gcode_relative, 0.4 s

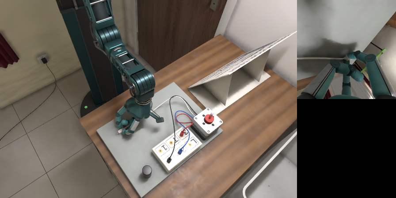R 489 -44 877, 14 -61 -78, 17 -76 63, 21, tips 0 29 104, 11 7 149, -12 7 149. Base. Camera 820 -107 1607, -48 24 -84, 41 91 2

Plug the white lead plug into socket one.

G91 G1 X9.6 Y4.5 Z13.9 A6.6 B-3.9 C-4.3 S5.6
